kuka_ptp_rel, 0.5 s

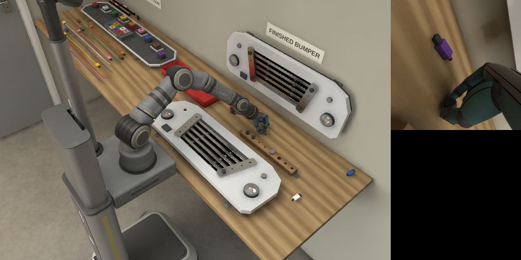R joints -11 57 -28 81 11 7 -13, 635 -139 13, -1 -40 -91, 100 -3 0, 6, tips 13 25 104, 13 50 105, 5 36 61. Torso joints 572. Base. Camera -324 -861 1162, 44 56 -70, 79 -62 0

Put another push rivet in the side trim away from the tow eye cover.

PTP_REL {A1 6.42, A2 -14.47, A3 5.91, A4 4.46, A5 -1.01, A6 7.59, A7 -6.52}
GRIP(0.0)
SET_thumb({thumb_x 0.0, thumb_y 1.2, thumb_z -0.7})
SET_middle({middle_x 0.0, middle_y 0.2, middle_z -2.6})
